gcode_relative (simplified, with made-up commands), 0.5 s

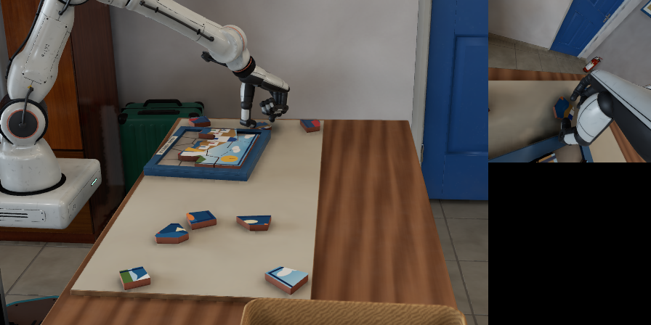R 635 314 33, 0 0 -100, 67 74 0, 31, tips 22 30 158, 23 104 160, 9 62 105, -14 57 94, -30 55 85. Base. Camera 847 -1635 697, -13 92 -37, 99 12 -3

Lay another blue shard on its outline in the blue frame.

G91 G1 X-0.6 Y0.0 Z-8.2
